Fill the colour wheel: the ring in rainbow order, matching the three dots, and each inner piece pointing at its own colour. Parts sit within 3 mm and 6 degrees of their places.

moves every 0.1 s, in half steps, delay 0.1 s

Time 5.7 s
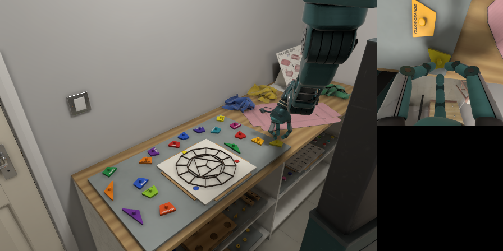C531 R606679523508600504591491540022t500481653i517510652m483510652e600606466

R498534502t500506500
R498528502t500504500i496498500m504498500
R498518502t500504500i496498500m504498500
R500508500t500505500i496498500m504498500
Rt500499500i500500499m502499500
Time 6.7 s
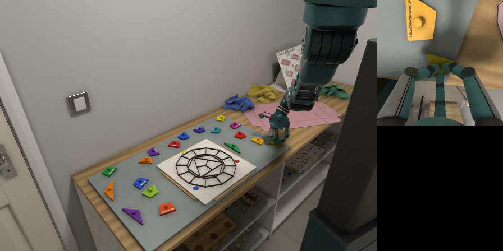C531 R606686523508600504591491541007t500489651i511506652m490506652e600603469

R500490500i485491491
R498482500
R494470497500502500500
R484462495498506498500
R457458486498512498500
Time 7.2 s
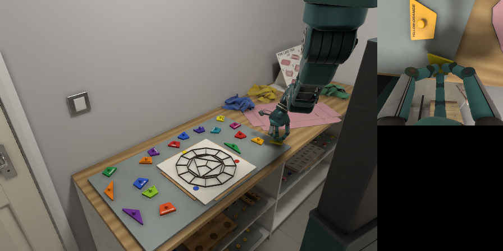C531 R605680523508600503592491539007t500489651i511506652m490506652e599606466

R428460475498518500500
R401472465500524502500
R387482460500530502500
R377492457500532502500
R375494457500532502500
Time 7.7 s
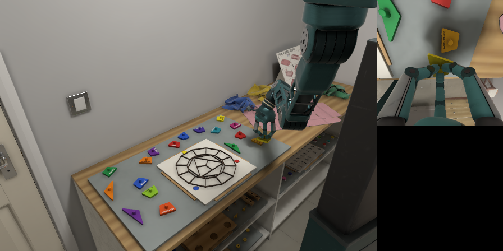C531 R580673514509600501598491518007t500489651i511506652m490506652e587617451

R376496455500532502500
R375498457500532502500
R375498457500532502500
R377498457500532502500
R378500455502534502500
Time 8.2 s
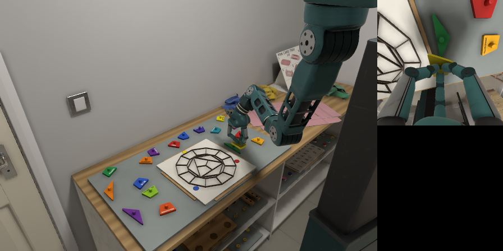C531 R548673502508600499599492490007t500489651i511506652m490506652e578622438

R379500457502532502500
R379502457500532502500
R381504459500532502500
R387510462500530502500
R403516467500526502500
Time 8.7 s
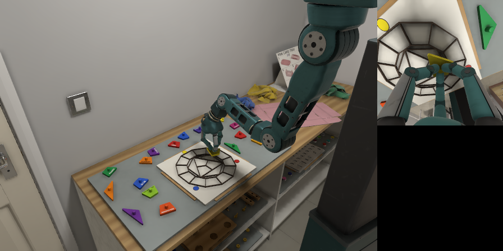C531 R517674491507600497592492462007t500489651i511506652m490506652e569622434

R434526476500518502500
R461528484502510502500
R487520493
hold
hold
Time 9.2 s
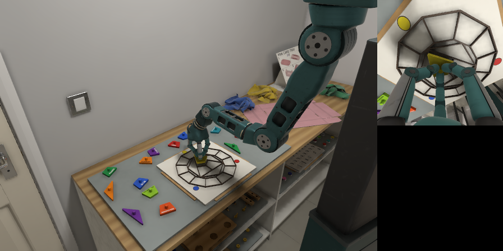C531 R507679487506600497589493454007t500489651i511506652m490506652e566621433

hold
R500506500500502500500
R500512498
R500512498498502500500
R500510500t500508496i489493493m511494493
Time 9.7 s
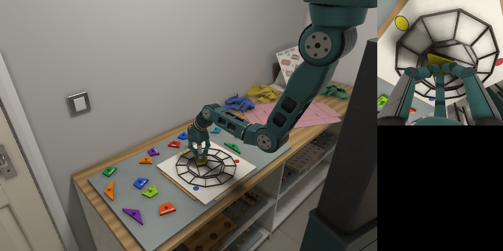C531 R508681486506600496588493453007t500489651i511506652m490506652e566621433

R500510502t500503499i496497498m504498498
R500512500t500499500i501500500m499500500
R500508500t500499500
Rt500498500i501501500m499501500
R500502500t500498500i502501500m498501500
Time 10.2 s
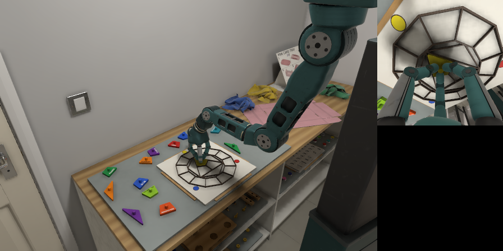C531 R507683487506600496588493453011t500487652i513507652m488507652e565621433

Rt500495500i504502500m496503500
Rt500495500i504502500
Rt500496500m497502500
R500498500
R500486500t500499500
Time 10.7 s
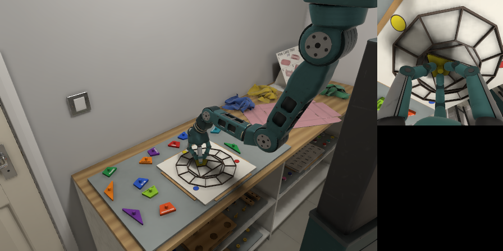C531 R507683487506600496588493453021t500481652i517510652m484509652e565621433

R502474502
R513466511500504500500
R528466525502508500500
R550470549502514500500m499500500
R570478571502520502500
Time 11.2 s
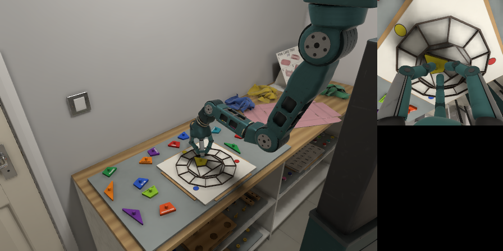C531 R513675492506600497585494448022t500481652i517510652m483510652e567621434

R585484586502524502500
R588492588500524502500
R590496591502526502500
R590498591502526502500
R590500589502526500500
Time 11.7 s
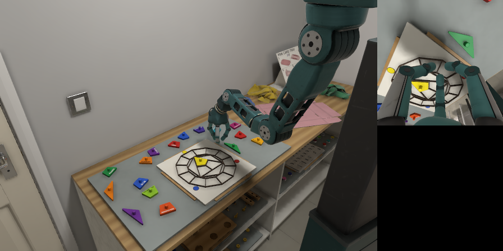C531 R535673515502600497572496431023t500481652i517510652m483510652e572619444

R588502590504524500500
R588506588504524500500
R587510586504524500500
R577514577504522500500
R564518564504518500500
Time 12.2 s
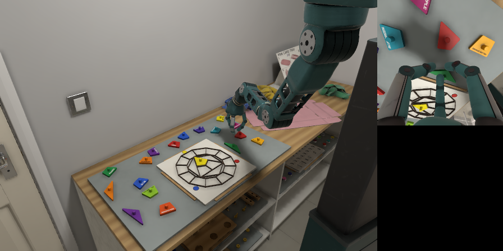C531 R557675538500600498555498417023t500481652i517510652m483510652e577612459

R542520542502512500500
R524518524502508500500
R509512511
hold
hold
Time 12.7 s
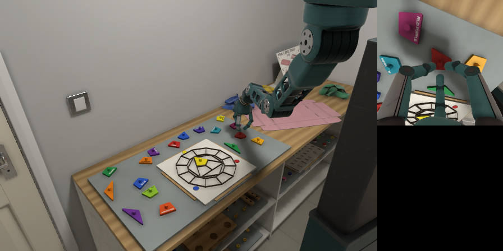C531 R563679544500600499550500413023t500481652i517510652m483510652e579608465

hold
R500516500t500504500i496498500m504498500
R500530500
R500534500t500504500i496498500m504498500
R500526502t500504500i496498500m504498500
R500518500t500504500i496498500m504498500
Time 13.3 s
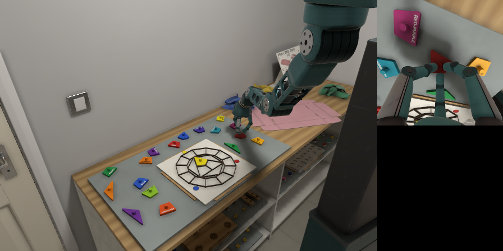C531 R563684544500600499550499413014t500485652i513508652m487508652e579606467

Rt500504500i496498500m504498500
Rt500499500i499500500m501500500
R500502498t500504498i494496496m506496496
Rt500509495i488493492m512493492
Rt500513493i484491490m516491490
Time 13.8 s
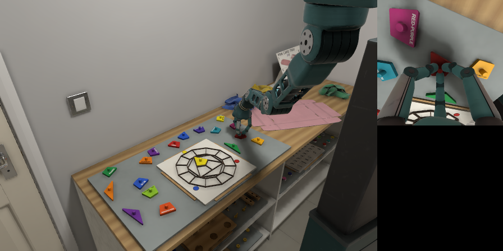C531 R563686544500600500550500413010t500487652i511506653m489507653e579606467

R500498500
R500490500
R498480500
R496468498498490498500
R491458493496476496500
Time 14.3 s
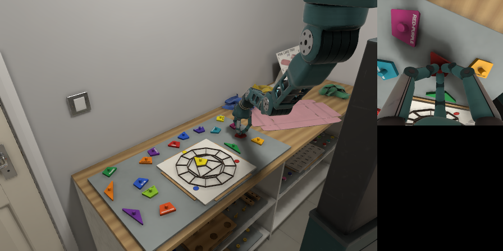C531 R563683544500600500550500414007t500488651i510506652m489506652e579607466

R483456486493452491500
R474464478489430489500
R468472473487414485500
R465482467488408483500
R465488467492406481500
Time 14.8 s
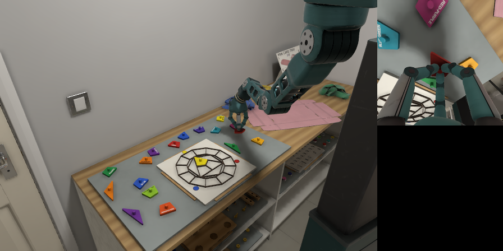C531 R558674539512599495587487453007t500488651i510506652m489506652e575604469

R465492465494404481500
R467494465498404480500
R469494463502406478500
R469496463506406478500
R469496463508408481500
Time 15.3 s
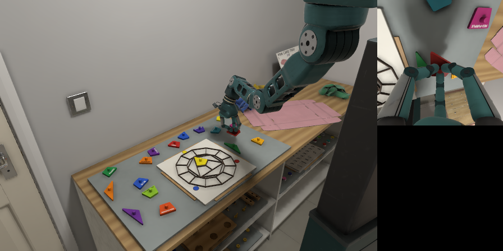C531 R550672530529595513589469534007t500488651i510506652m489506652e568606465

R471498463510408483500
R473498463511408485500
R475498464515410487500
R475498464515410491500
R477498464515408493500
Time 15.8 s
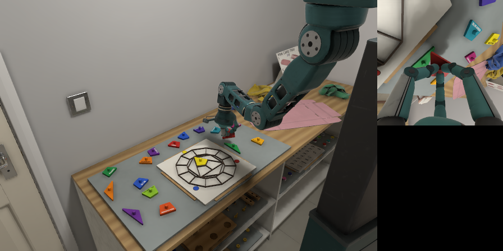C531 R543671521517588544532452582007t500488651i510506652m489506652e567616449

R479498466512408495500
R479500464510408497500
R479500466508410499500
R479500466504408496500
R479498466502408496500
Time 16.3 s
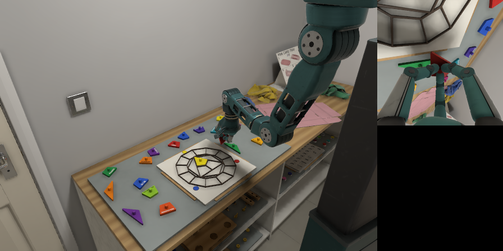C531 R536671512478583552463444574007t500488651i510506652m489506652e573621437

R477500464499408494500
R477500464497408490500
R475502462493408483500
R474502457494408479500i486491491m514490491
R472502455494410473500i486491491m514490491
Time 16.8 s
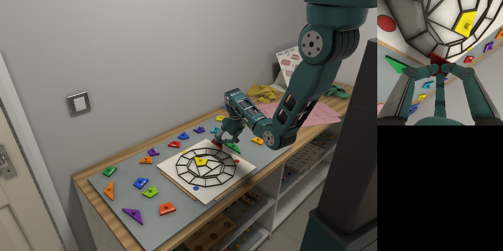C531 R530671502455587520416452523007t500488651i510506652m489506652e571621437

R472506451497410468500i486491491m514490491
R470508449501412464500i486491491m514490491
R471510447506418460500i486491491m514490491
R474516449510428461500i486491491m514490491
R478522454513440465500i486491491m514490491
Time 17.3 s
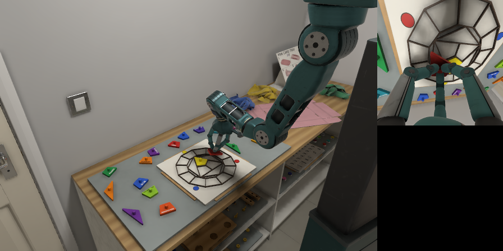C531 R524673488481598494414481454007t500488651i510506652m489506652e563620435

R487526465512458473500i486491491m514490491
R492526477510476483500i486491491m514490491
R497518492505490492500i486491491m514490491
Ri486491491m514490491
Ri486491491m514490491
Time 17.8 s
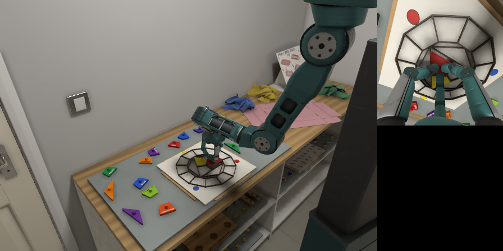C531 R522679482500600500428500431007t500488651i510506652m489506652e562620431

Ri486491491m514490491
R500500498i486491491m514490491
R500506498i486491491m514490491
R500512498500500502500i486491491m514490491
R500514500i486491491m514490491
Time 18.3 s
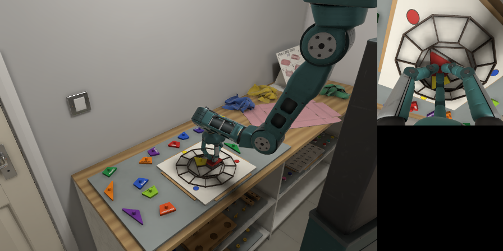C531 R522679482500600499428499431007t500488651i510506652m489506652e562621431

R500512500t500509496i490493494m511492494
R500510500t500503499i496498498m504497498
R500510500t500499500i501500500m499500500
R500508500t500499500
Rt500498500i501501500m499501500
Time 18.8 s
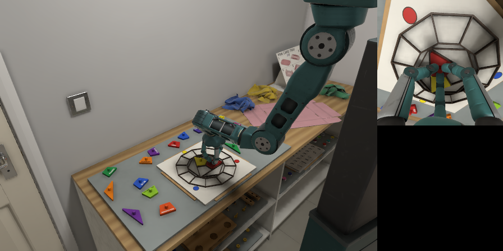C531 R522683482499600499428499431010t500487652i511507652m488507652e562621431

R500502500t500498499i502501499m498501499
Rt500495500i505503500m496502500
Rm496502500
hold
R500498500
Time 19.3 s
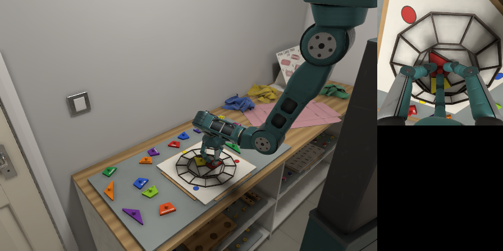C531 R522683482499600499428499431020t500482652i516509652m484509652e562621430

R500486500t500499500
R502474502
R509466511500494500500
R520464524500486498500m499500500
R536468545500472498500
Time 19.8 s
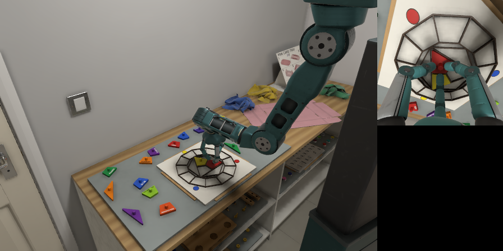C531 R523678483499600499430499429022t500481652i517510652m484509652e563621431

R552476565500460500500
R563486576500452500500
R567494582502448500500
R569500583502446500500
R567506580502448500500
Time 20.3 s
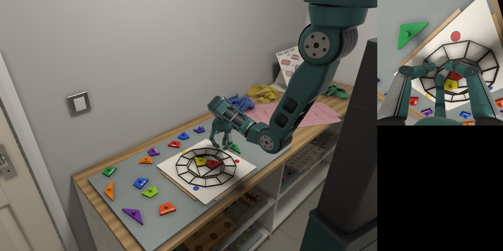C531 R537673502499600499461499408023t500480652i517510652m483510652e570622434

R560514572502454500500
R549520561502462498500
R534522541502474498500
R520522526502484500500
R509516509
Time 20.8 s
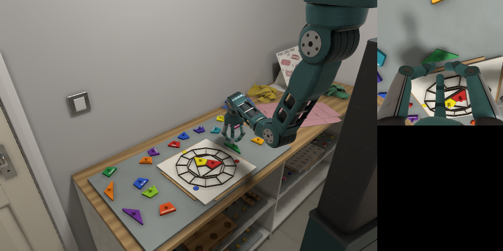C531 R549677517500600499494499400023t500480652i517510652m483510652e574621439

R502506502
hold
hold
R500516498t500504500i496498500m504498500
R500530496
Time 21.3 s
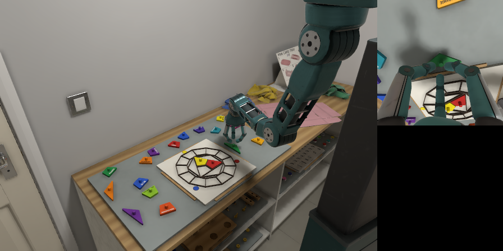C531 R550679518500600500496500400022t500481652i517510652m483510652e574621439

R501534494t500504500i496498500
R500526496500498500500t500504500i496498500m504498500
R500518498t500504500i496498500m504498500
R500510500t500504500i496498500m504498500
Rt500500499i499499500m501500500
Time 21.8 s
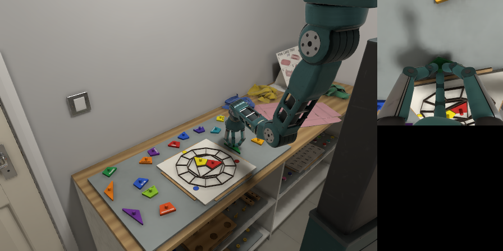C531 R550686517500600500497500400010t500487652i511507653m488507653e574621439

Rt500504498i493496496m507496496
Rt500509495i487493492m513493492
Rt500512494i484491489m516491490
R500498500
R500490500i485491491
R500480500500502500500
